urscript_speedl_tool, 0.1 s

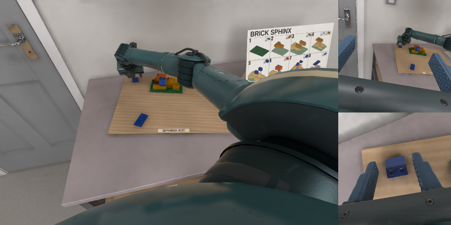R -175 448 686, -4 82 58, 100 0 7, 51. L -369 58 -44, 10 7 99, 99 5 -10, 110. Base. Head -44 47. Camera 493, 0 73 69, 100 0 0

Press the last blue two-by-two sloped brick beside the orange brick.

speedl(in_tool([-0.009, 0.004, 0.020, 0.00, 0.00, 0.00]), a=5) # right
rq_move(136) # right
speedl(in_tool([0.000, 0.000, 0.000, 0.00, 0.00, 0.00]), a=5) # left
rq_move(0) # left
set_base([0.000, 0.000, 0.00])
set_head([0.00, 0.00])
